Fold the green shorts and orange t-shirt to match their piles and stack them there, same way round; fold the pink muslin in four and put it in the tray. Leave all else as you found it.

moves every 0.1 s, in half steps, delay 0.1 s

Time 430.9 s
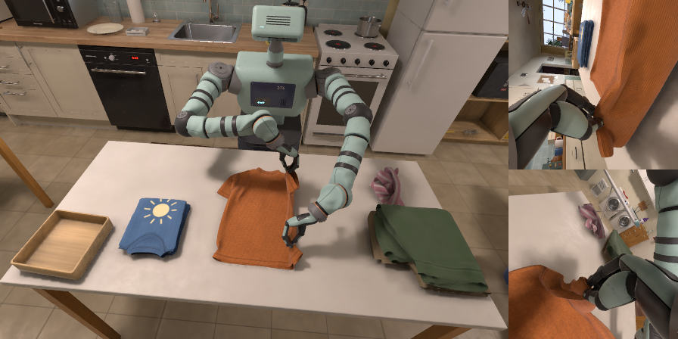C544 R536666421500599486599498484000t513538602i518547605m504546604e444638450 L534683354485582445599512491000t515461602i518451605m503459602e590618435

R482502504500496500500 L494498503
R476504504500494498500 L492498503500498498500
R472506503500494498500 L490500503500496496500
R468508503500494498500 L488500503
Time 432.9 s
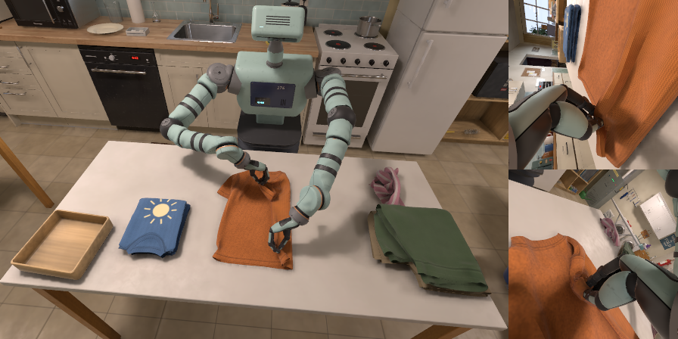C544 R510686422515598487599486508000t513538602i518547605m504546604e424656467 L524691354498583444600501498000t515461601i518451605m503459602e576621435

R490522503500496498500 L496506502500498498500
R494516503500496498500 L498504502
R498510502 L498500504
hold
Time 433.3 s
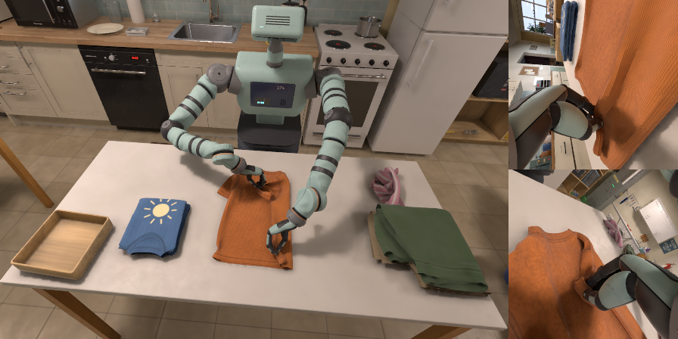C544 R509691422517598488598484511000t513538602i518547605m504546604e423659469 L523693354500583445600500499000t515461601i518451605m503459602e575623435

hold
hold
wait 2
L505496506
hold
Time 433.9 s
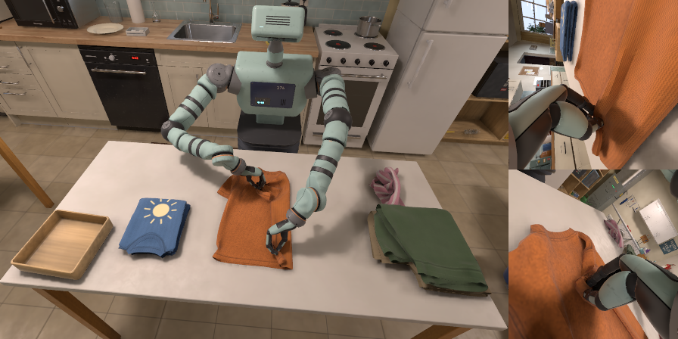C544 R509691422517598488598484511000t513538602i518547605m504546604e423659469 L523693354500583444600499499000t515461601i518451605m503459602e575622435

hold
hold
R498498502
R496500500 L500498504
R494500501 L498500502
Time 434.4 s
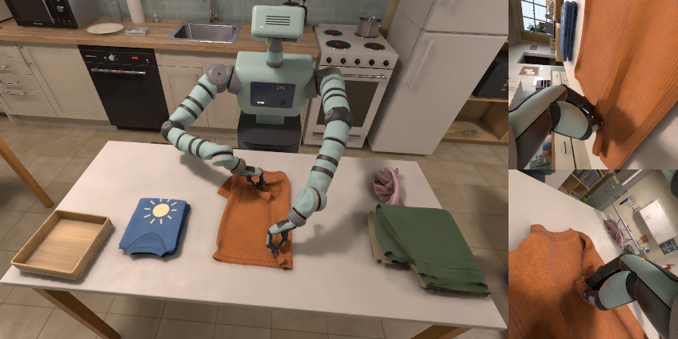C544 R508692422517598488598484511000t513538602i518547605m504546604e423659469 L524692354500583444600500499000t515461601i518451605m503459602e575622435

R492502503 L496500502
R490502503 L496498502
R490502503 L496498504
R494500503 L498498504
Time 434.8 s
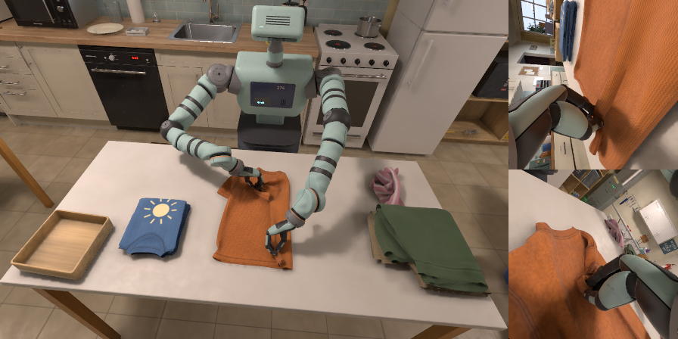C544 R506693422517598488598484511000t513538602i518547605m504546604e422660471 L522693354500583445600500499000t515461601i518451605m503459602e574624435

R496500502 L500498504
hold
hold
hold
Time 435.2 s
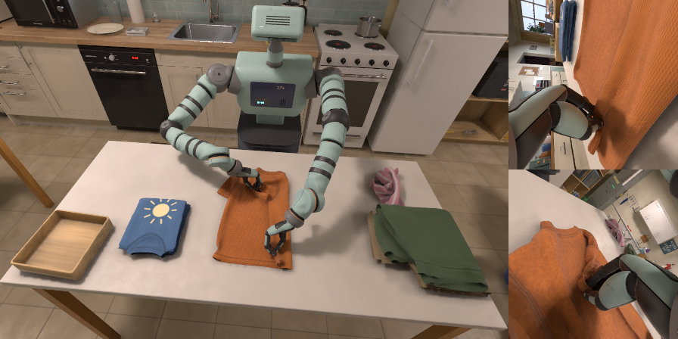C544 R505693422517598488598484511000t513538602i518547605m504546604e421660471 L522693354500583445600500499000t515461601i518451605m503459602e574624436

hold
hold
R502496502
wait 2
R500498502500500502500t502509497 L498496504t502476486
R496498502500500504500t501505499i499494498m500498500 L496496504498502502500t501483491i499518492m501502499
R494496503498502504500t500495501i499501500m500503501 L496496504498502504500t499500500i500506498m500494502
R496496500498502504500t500491502i499503500m500504501 L496498504500502504500t498509503i500500499m500492503
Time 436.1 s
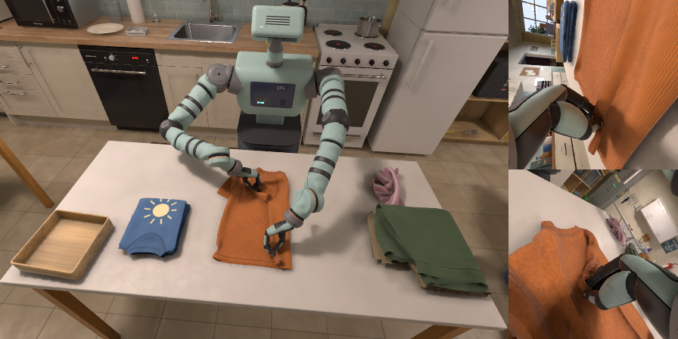C544 R504693422515598488599486510000t512537603i518548605m504547605e421659471 L521693354498583444600501498000t515461602i517451606m504458603e574625435

R494496501499500508500t500484502i500509500m500510500 L495496507499504506500t498517503i500494500m500486503
R492496501499502512500t500492501i500504500m500503500 L493496507497506508500t497513503i500498500m500493502
R494496503499502514500t500492500i500507500m500506500 L495494507497506510500t499512500i500493500m500493500
R494496503499502512500t500498500i500502500m500502500 L497494506497506510500t500502500i500499500m500499500
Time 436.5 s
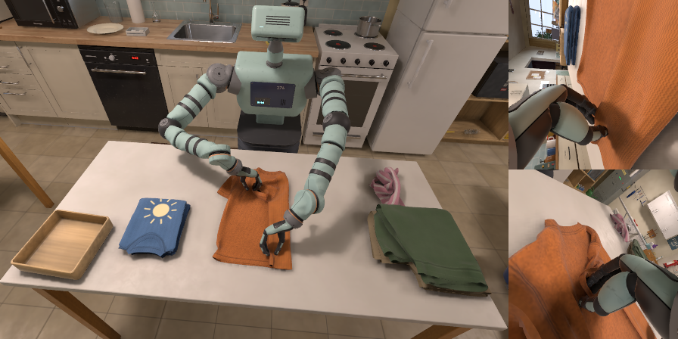C544 R503693422507599487599494509016t512525604i518554605m504553605e421656469 L519693354491582443600506494016t512476605i518447605m504446605e575627435

R494494501499502512500t500493500i500507500m500508500 L497494506497508510500t500505500i500493500m500494500
R494494503499502512500t500491500i500508500m500509500 L495494507497508510500t500508500i500491500m500491500
R490494503499502512500 L491496507497506510500
R486496503499502514500 L486496505497506510500
